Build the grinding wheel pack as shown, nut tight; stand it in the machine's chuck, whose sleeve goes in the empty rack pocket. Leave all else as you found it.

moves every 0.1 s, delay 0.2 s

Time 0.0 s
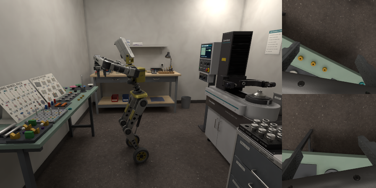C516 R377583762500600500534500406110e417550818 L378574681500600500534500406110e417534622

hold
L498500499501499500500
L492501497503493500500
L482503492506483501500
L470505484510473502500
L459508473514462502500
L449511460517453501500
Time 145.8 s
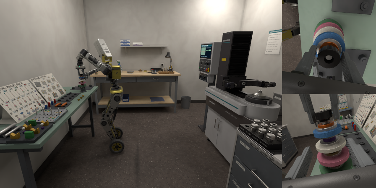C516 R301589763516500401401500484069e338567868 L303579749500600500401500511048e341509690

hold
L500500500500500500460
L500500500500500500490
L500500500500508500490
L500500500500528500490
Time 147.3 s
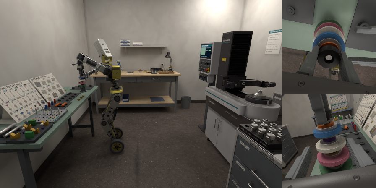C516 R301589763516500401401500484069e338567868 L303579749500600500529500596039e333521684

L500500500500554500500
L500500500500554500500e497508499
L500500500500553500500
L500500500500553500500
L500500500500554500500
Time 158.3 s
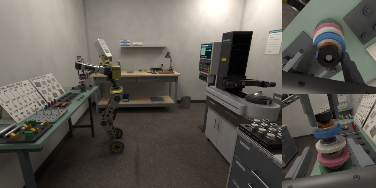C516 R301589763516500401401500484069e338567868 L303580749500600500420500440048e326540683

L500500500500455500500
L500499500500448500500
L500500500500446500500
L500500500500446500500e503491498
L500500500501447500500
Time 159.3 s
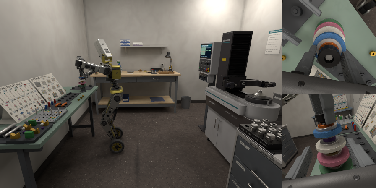C516 R301589763516500401401500484069e338567868 L303580749500600500580500440048e328534682

L500500500500447500500
L500500500501447500500
L500500500501447500500
L500500500500447500500
L500500500500446500500
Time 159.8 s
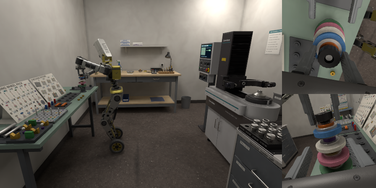C516 R301589763516500401401500484069e338567868 L303580749500600500595500533048e330529682

L500500500500446500500e506487502
L500500500500447500500
L500500501500447500500
L500500500500447500500
L500500500500447500500
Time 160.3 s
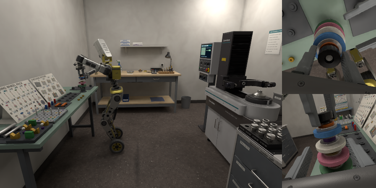C516 R301589763516500401401500484069e338567868 L303580749500600500525500597048e333523683

L500500500500447500500
L500500500500446500500e507485505
L500500500501446500500
L500500500501447500500
L500500500500447500500
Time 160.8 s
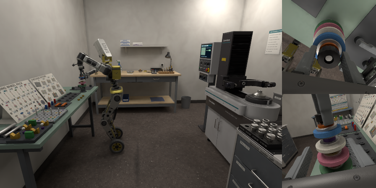C516 R301589763516500401401500484069e338567868 L303580749500600500433500574048e336516685

L500500500500447500500
L500500500500455500500
L500500500500475500500
hold
hold
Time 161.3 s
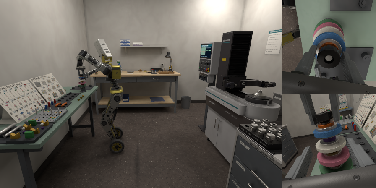C516 R301589763516500401401500484069e338567868 L303580749499600500401499513048e339510688

L500500500500500500460
L500500500500500500460
L500500500500500500460
hold
L500500500500508500500
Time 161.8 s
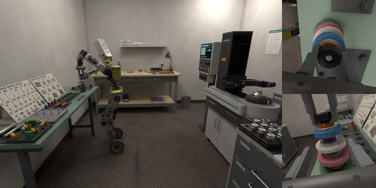C516 R301589763516500401401500484069e338567868 L303580749499600500401499512039e340510688

L500500500500527500500
L500500500500544500500
L500500500500550500500
L500500500500551500500
L500500500500551500500e494511496
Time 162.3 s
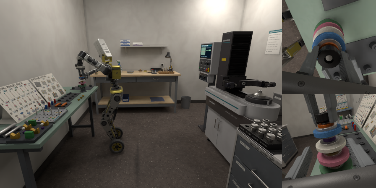C516 R301589763516500401401500484069e338567868 L303580749500600500427499569039e337515686

L500500500499551500500
L500500500499551500500
L500500499500550500500
L500500499500550500500
L500500500500551500500
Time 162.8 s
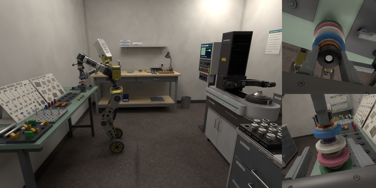C516 R301589763516500401401500484069e338567868 L303580749500600501512499599039e333521684

L500500500499551500500
L500500500500551500500
L500500500500551500500e497508499
L500500500500551501500
L500500500500551501500
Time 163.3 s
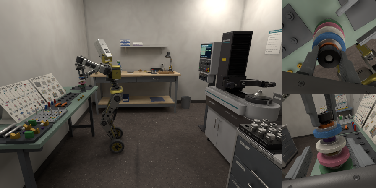C516 R301589763516500401401500484069e338567868 L303580749500600500582500557039e331527682

L499500500500551500500
L499500500500551500500
L500500500500551501500
L500500500500551501500
L500500500500551501500
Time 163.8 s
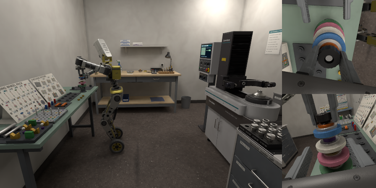C516 R301589763516500401401500484069e338567868 L303580749500600500594500467039e329532682

L500500500500551501500e498505500
L499500500500547500500
L500500500500536500500
L500500500500528500500
L500500500500525500500
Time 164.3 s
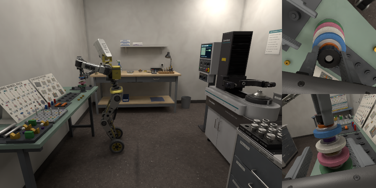C516 R301589763516500401401500484069e338567868 L303580749500600500538500408039e328536682

L500500500500524500500
L500500500500524500500
L500500500500524500500
L500500500500524500500
L499500500500524500500
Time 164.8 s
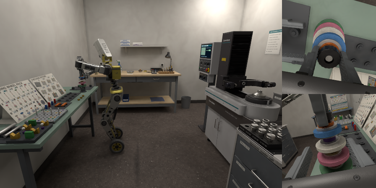C516 R301589763516500401401500484069e338567868 L303580749500600500491500400039e327538682

L499500500500525500500
L500500500500525500500
L500500500500525500500
L500500500500521500500
L500500500500512500500
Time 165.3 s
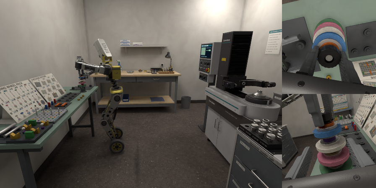C516 R301589763516500401401500484069e338567868 L303580749500600500450500413039e327540682

hold
hold
R501500494 L500500500500502500519
R502500486
R504500477
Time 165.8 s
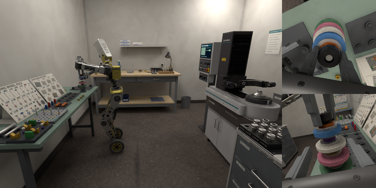C516 R301589761516500401401500484069e338567868 L303580749500600500445500416053e326540682

R505500471 L500499500
R506500469 L500495500
R505501471 L500489500500499500500
R504501479 L501481500500497500500e504483502
R503500487 L501475500500494500500e508473502
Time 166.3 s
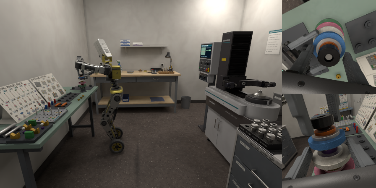C516 R304589746516500401401500484069e331571862 L303577749500600500445500416058e327539683

L500478500500482500500e508475502
R500499499500500500460 L500485500500469500500
R499500500500500500460 L500491500500459500500
R500500500501500500460 L500494500500454500500
R500500500501500500490 L500495500500451500500
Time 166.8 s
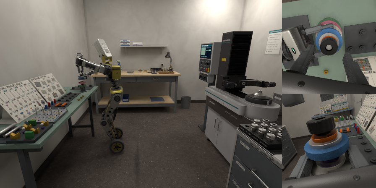C516 R304589744516500401401500484051e329572860 L303568749500600500484500401058e330528684

R500500500500500500490 L500496500500450500500
R500500500500500500490 L500496500500450500500
L500495500500451500500e506487501
L500495500500451500500e507486501
L500496500501450500500e507487501
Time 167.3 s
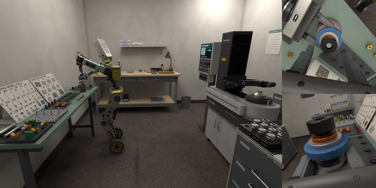C516 R304589744516501401401500484051e329571860 L303566749500600500574500433058e332523684

L500496500501451500500e507488501
L500495497501452501500
L502496488503456502500
L505498476506461504500
L507499464509467507500
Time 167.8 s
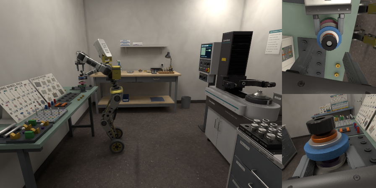C516 R304589744516500401401500484051e329571860 L304564747498600502600502506058e337516682

L508499456510471509500
L509500452510472510500e538500442
L509500452510473510500e542503446
L509499452511473510500e544509450
L509499452511473509500e546514454
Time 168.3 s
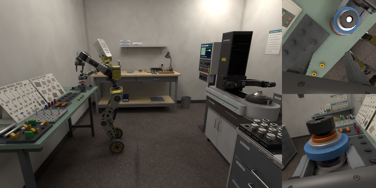C516 R304589744516501401401500484051e329571860 L308563722475596515577510563058e353516653

L509499451510473509500
L509498450510473510500
L508499450510473510500
L508499453510474509500
L506499463507480507500
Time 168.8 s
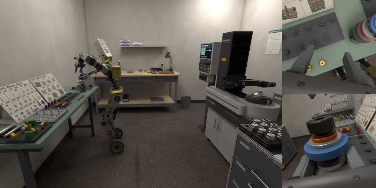C516 R304589744516501401401500484051e329571860 L312563696450586515535504594058e379527631

L505499475504487504500
L502500488502493502500
hold
L500500500
hold
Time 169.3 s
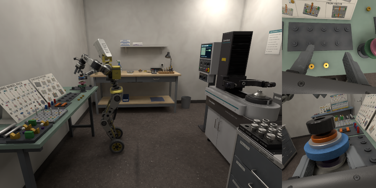C516 R304589744516501401401500484051e329571860 L314563686443582511518500598058e389536626

hold
R500497500
R500493500
R500485500
R500473500499500500500
R501460499e499480503
R501455501
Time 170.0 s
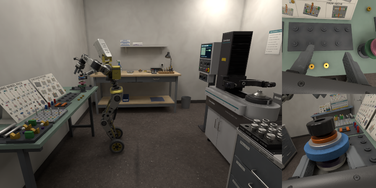C516 R304587744516502401401500484051e329569861 L314563686443582511518500598058e389536626

R497457506499503500500
R491461515499506500500
R485466526499511500500
R480470535499515500500
R478472540499517501500
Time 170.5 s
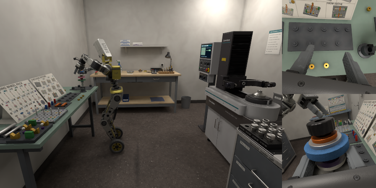C516 R302567748510501401400500490051e334559866 L314563686443582511518500598058e389536626

R477472541499518501500
R476472541499518501500
R476473542499518500500
R476477543500518500500
R476482544500518501500
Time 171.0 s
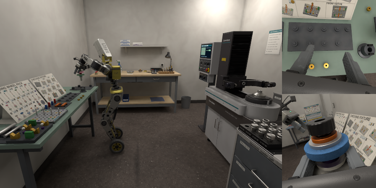C516 R289554770478500402402500522051e353556877 L314563686443582511518500598058e389536626

R475489546499518501500
R475493547499517500500
R478496543500515500500
R483496535500513501500
R490496521499509501500
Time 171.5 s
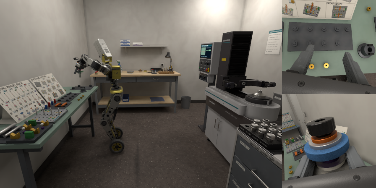C516 R276548795448501415415500552051e366556880 L314563687443582511518500598058e389536626

R495495508
R499496501
R501496499500500501500
hold
hold
